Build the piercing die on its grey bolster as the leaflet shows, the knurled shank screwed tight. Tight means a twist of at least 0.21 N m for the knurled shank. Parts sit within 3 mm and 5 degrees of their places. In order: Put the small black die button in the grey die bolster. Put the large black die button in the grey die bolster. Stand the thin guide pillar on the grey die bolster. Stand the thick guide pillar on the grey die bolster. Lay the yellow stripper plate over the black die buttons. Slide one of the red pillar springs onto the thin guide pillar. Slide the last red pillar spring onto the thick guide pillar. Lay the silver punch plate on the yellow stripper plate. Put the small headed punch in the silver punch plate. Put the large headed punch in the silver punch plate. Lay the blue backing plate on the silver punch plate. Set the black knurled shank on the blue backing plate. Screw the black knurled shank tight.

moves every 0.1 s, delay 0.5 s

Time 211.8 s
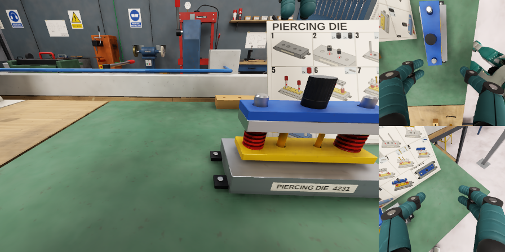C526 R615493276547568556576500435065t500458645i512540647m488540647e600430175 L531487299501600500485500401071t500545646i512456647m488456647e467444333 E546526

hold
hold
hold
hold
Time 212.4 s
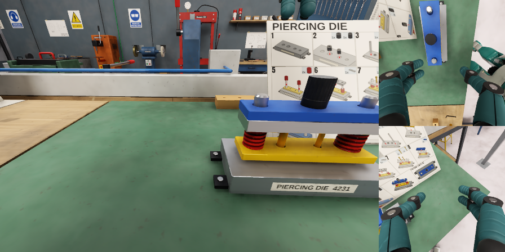C526 R615492276547568556576500435065t500458645i512540647m488540647e600430175 L531487299500600500485500401071t500545646i512456647m488456647e467444333 E546526

done
